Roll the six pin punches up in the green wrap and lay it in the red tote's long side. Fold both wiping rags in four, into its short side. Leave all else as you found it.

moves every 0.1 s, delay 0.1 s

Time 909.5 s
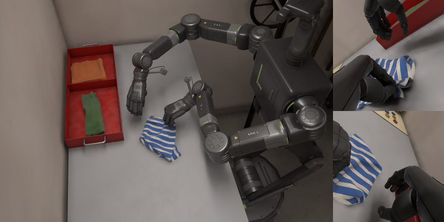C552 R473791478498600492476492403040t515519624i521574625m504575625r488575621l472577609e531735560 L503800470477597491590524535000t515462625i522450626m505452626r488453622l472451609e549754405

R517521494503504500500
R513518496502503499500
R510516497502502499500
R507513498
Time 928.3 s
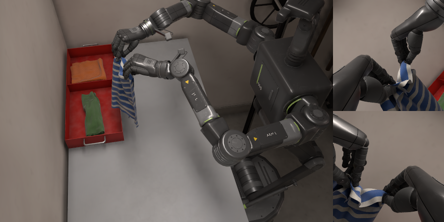C552 R454711480448576462433436463000t514543624i523554627m505542623r488547622l472549609e537716569 L465712462439576520572565476000t516461625i522450626m504453626r488453622l472451609e550714379

Re491529490
Re492529489
Re492529487
Re492526485
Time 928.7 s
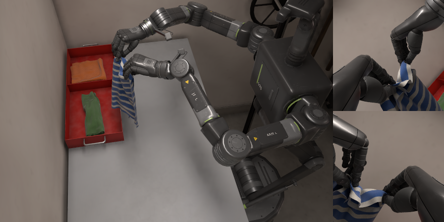C552 R454711480448576462433436463000t514543624i523554627m505542623r488547622l472549609e534728565 L465712462439576520573565476000t516461625i522450626m504453626r488453622l472451609e550713379

Re493527484
Re493529480
Re493529477
Re493528474
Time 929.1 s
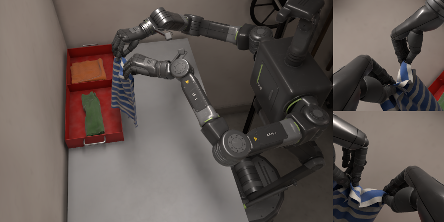C552 R454710480448576461433436463000t514543624i523554627m505542623r488547622l472549609e531739558 L465712462438576520572565476000t516461625i522450626m504453626r488453622l472451609e550713379

Re493527470
Re494526467
Re496524466
Re497521465
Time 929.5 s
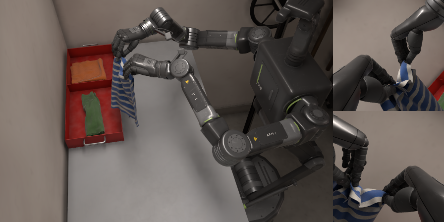C552 R454711480448576461433436463000t514543624i523554627m505543623r488547622l472549609e528750545 L465712462439576520573565476000t516461625i522450626m504453626r488453622l472451609e550713379

R502499499e498518466
Re498510478
hold
hold
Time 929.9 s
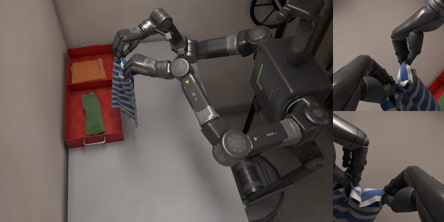C552 R454711480448576462433436463000t514543624i523554627m505543623r488547622l472549609e528755536 L465712462439576520573565476000t516461625i522450626m504453626r488453622l472451609e549714379

hold
hold
hold
hold
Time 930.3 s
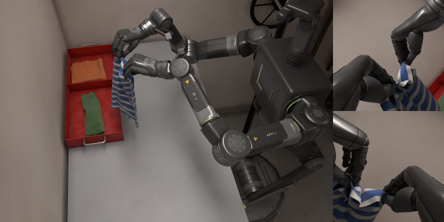C552 R454711480448576462433436463000t514543624i523554627m505543623r488547622l472549609e528754536 L465712462439576520572565476000t516461625i522450626m504453626r488453622l472451609e550713379

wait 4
R515502502500498499500 L518501503500499499500
R529506506501495499500 L534504506500498499500
R538507508501494499500 L543506508500498499500
R538507509501494499500 L543506508499498499500e503498494
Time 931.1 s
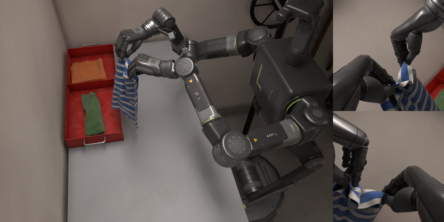C552 R461713481450577460434436460000t514543624i523554627m505543623r488547622l472549609e530758541 L474714464439577519573564477000t516461625i522450626m504453626r488453622l472451609e550714377

R537508508501495499500 L542506507499497498500e502495497
R535509507502495499500 L541506507e501495500
R535509507502494499500 L541508507500498498500
R534510507501494498500 L540510507500498499500
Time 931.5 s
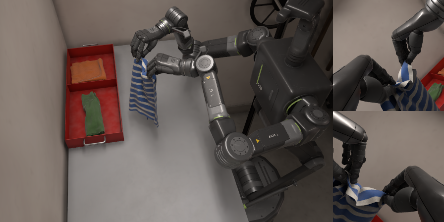C552 R476716484453578458436438455000t514543624i523554627m505543623r488547622l472549609e535763547 L490716467440578517575563479000t516461625i522450626m504453626r488453622l472451609e551713377

R533513506501495498500 L538513507499498498500
R531514505502496498500 L535514507499498498500
R530515505502496498500 L533515506e497499507
R529516505502496498500 L532516506500499499500
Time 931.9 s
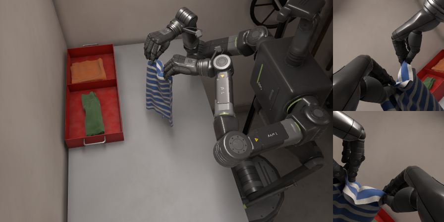C552 R489722487458580457438440449000t514543624i523554627m505543623r488547622l472549609e541768552 L505722469441579515577561481000t516461625i522450626m504453626r488453622l472451609e549714379

R529517505502496498500 L532517505499499499500
R527517503502496497500 L531517504499499498500
R521519498502496497500e514513503 L524520499500498497500
R512521492503496497500e511513498 L515522493500498497500
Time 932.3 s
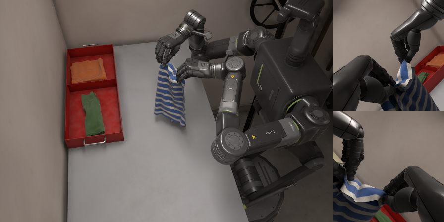C552 R500729489463582456439443445000t514543624i523554627m505543623r488547622l472549609e547773556 L517729471442580513578560482000t516461625i522450626m504453626r488453622l472451609e548716383

R501521485503496498500 L502522486499497497500
R491519481503497498500 L492519482499497497500
R485517480502498498500 L487517481499498497500
R484516480502498498500 L486516481500498497500e508510482
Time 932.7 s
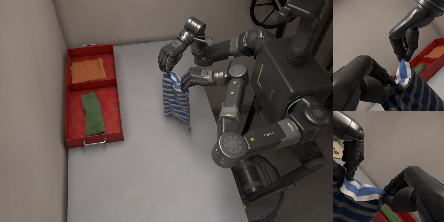C552 R499738483468585458440447440000t514543624i523554627m505543623r488547622l472549609e548777552 L517738466445583511581556484000t516461625i522450626m504453626r488453622l472451609e549721378

R485516480502498498500 L486516482500498497500e508509484
R485515480502498498500 L486516482500497498500e508508485
R486515480502498499500 L486516481500498498500
R486515480502498499500 L486516481500498498500
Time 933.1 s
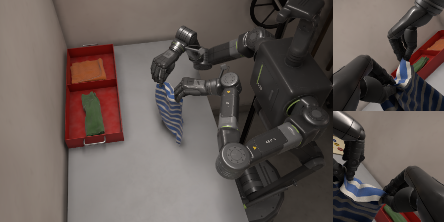C552 R492745475472587459440451437000t514543624i523554627m505543623r488547622l472549609e546778547 L511745459448585509584553487000t516461625i522450626m504453626r488453622l472451609e553725371

R486516480502498499500 L486516481499498497500
R485516480502498499500 L486516481499497497500
R485516481502498498500 L486515481500497498500
R485516481 L486515482500498498500
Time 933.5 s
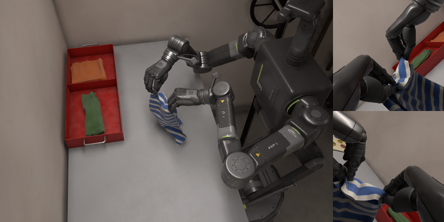C552 R486752468475588461441454434000t514543624i523554627m505543623r488547622l472549609e545778542 L504752451451587506586549489000t516461625i522449626m504454626r488453622l472451609e556729365

R486515481502499499500 L487515482500498498500e509506488
R487515482502499499500 L487515482500498498500e508504490
R487515482502499499500 L487516483500499497500
R487516483501500499500 L487516483500500497500
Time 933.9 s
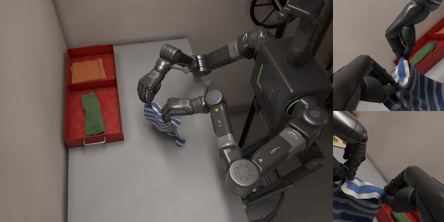C552 R480759460478590463441457431000t514543624i523554627m505543623r488547622l472549609e543778536 L498759444454588505588547492000t516460624i522448626m504453626r488453622l472451609e559731361

R488515483501500499500 L487515484499500497500
R488515484502500499500 L488515484499499498500
R488515485502500499500 L488515485500499498500
R488515485 L488516484500500497500
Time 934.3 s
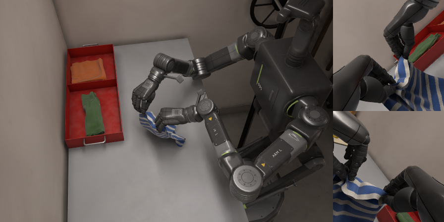C552 R474766454480591465441460430000t514543624i523554627m505543623r488547622l472549609e541778531 L493766438457590504590543492000t516460624i522448626m504453626r488453622l472451609e562734358

R489515484501500499500 L488515484500500497500t505459476
R489516484502500499500 L488515484500500497500e505501495
R488515484502501499500 L488515485500499498500
R488515484502501499500 L487515484500499498500i495528486
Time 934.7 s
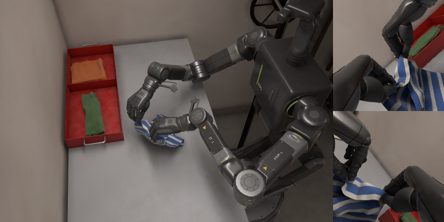C552 R469773447482593467440463429000t514543624i523554627m505543623r488547622l472549609e540777525 L487773431462592504592539492000t516459624i522448626m504453626r488453622l472451609e564735356

R488515484501500499500e495494488 L488516485500500497500
R488516485501500499500e492490493 L487515484500500497500
R489515485501500499500e490487497 L488515486500500498500
R490514487502500499500e490487496 L489515487499500498500
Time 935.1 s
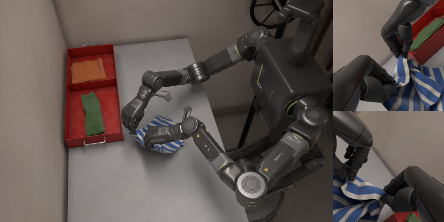C552 R463780441483594469439466429000t514543624i523554627m505543623r488547622l472549609e537774522 L482780425465594503593535492000t516459624i523448626m504453626r488453622l472451609e566737355

R490513488502500499500e492490492 L490514487499500498500
R490513488501500499500e495493487 L490513487500500498500
R491513487501500499500 L491513488500500498500
R491513487502500499500 L491512488500500498500
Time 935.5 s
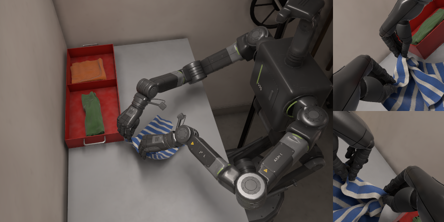C552 R459786436485595471438468428000t514543624i523554627m505543623r488547622l472549609e534770518 L477786420468595503594532492000t516459624i523448626m504453626r488453622l472451609e566738355

R491514488502500499500 L491513489500501498500
R491513489502501499500 L490513488500501498500
R491513488501501499500 L490513489499500498500
R491513488501500499500 L491513489499500498500
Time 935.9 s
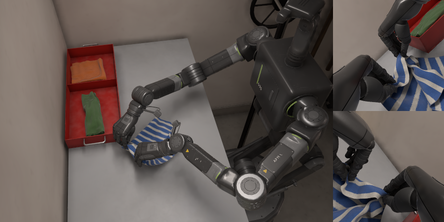C552 R455792431487596474438472427000t514543624i523554627m505543623r488547622l472549609e533767510 L473792414471596503595529491000t516459624i523448626m504453626r488453622l472451609e566739356

R491513488502500499500 L491514489500500498500
R491513488502500499500 L491514488500500498500
R491513487501500499500 L491513488500501498500
R491512489501500499500 L491511489e495499505
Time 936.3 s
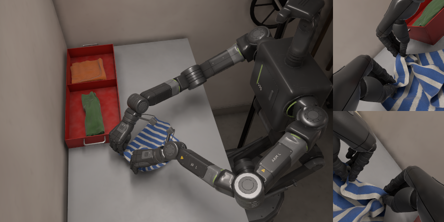C552 R450798426489597476437475426000t514543624i523554627m505543623r488547622l472549609e531761501 L469798410474597503596526491000t516459624i523447626m504453626r488453622l472451609e565741357

R495507494 L494507493500500499500
hold
R501499502
hold
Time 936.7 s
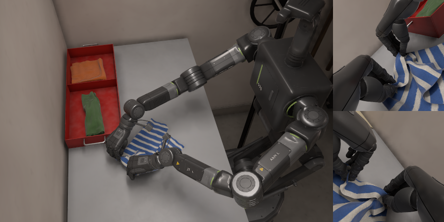C552 R448801423490597477437476426000t514543624i523554627m505543623r488547622l472549609e531758497 L467801407476597503597524491000t516458624i523447626m504453626r488453622l472451609e564740358

hold
hold
hold
R501498502 L500499502
R501498503
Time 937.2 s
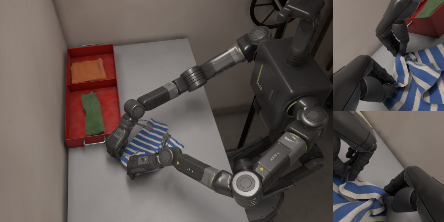C552 R448801423490597477437476426000t514543624i523554627m505543623r488547622l472549609e531758497 L467801407476597503597524491000t516458624i523447626m504453626r488453622l472451609e564740358

hold
hold
L501498501
hold
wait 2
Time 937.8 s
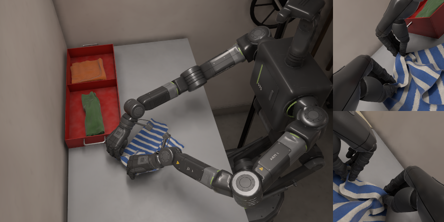C552 R448801424490597477437476426000t514543624i523554627m505543623r488547622l472549609e531758498 L466801407476597503597524491000t515458624i523447626m504453626r488453622l472451609e564740358

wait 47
Re498497502
Rt505531483i496478490m500498498r499504501l499503501 L500499501t504468483i496522490m501506495r499496501l499496501
R500498501501500500500t502507495i498497497m499511501r499515501l498512501 L500499500t501493495i498503497m500489500r499489501l497487501
R501499500t501483500i499516499m499529505r499527502l499524501e498494499 L500499500t500518500i499484499m500479500r500478501l499477500
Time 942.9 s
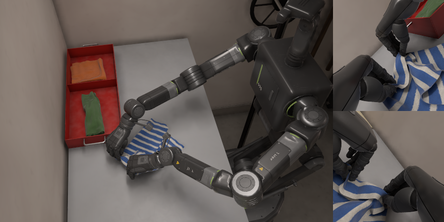C552 R448801424490597477437476426000t514544624i523554627m504543623r487549622l472551610e530757498 L466801407476597503597524491000t515457624i523447627m504452626r487451622l472449610e564740358

R501499499t501475501i499519499m499528504r500518500l500520500e498493500 L500499500t499525501i499480499m499477500r500475501l501478499
Rt500470502i498520498m500518502r501508498e498495500 L500500500499500499500t500527501i499479498m500482499r501484499
R500498500500501501500t500485501i499510500m501509499r501505498l502507499 Lt500513501i499489500r501493499l502493499
Rt500496500i500502500 L500499501t500503500i500497500m500497500
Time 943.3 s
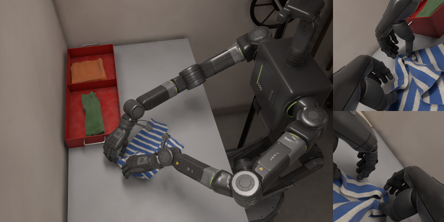C552 R448801423490597478437477426038t515519624i521574625m504570626r487570622l471573610e530756498 L466801407477597502597524490039t515481624i521426625m504427625r487426622l472425609e563740358

R501499500501500500500t500502500l501503499e499493499 Li500501501
L500498500t500498500
R501497501 Li500501500
R502497501 L500498500
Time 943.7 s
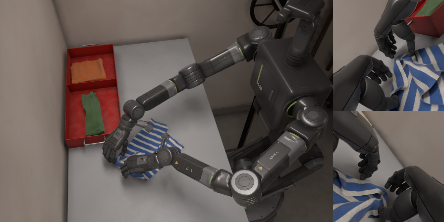C552 R447801423490597479437477426040t515519624i521574626m504574626r487575622l472576609e529754498 L466801407477597502597523490040t515481624i521426626m504426625r488426622l473424609e563740359

L501498501
R501497501 L501497501
R501497500 L501497501500500499500
R501497500 L500497501
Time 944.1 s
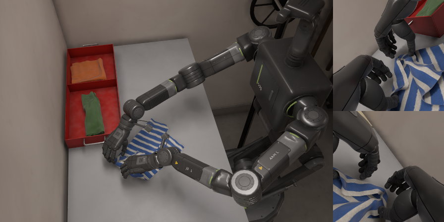C552 R447800423490597479437477426040t515519624i521574626m504575626r487575622l472576609e529754498 L466801407477597502597523490040t515481624i521426625m504426625r488426622l473424609e563739359

R502496501 L500497501
R502494502501500500500 L501495501
R502487502501500501500 L501488501
R502478501e495492507 L501482502
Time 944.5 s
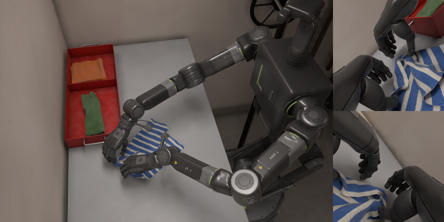C552 R448799423490597480437478426040t515519624i521574626m504575626r487575622l472576609e528754499 L466800407478597502597522490040t515481624i521426625m504426625r488426622l473424609e563738358

R503474502 L501478502
R503473503 L502478503
R505474507501500500500 L504478506
R507473514 L508479512500499500500
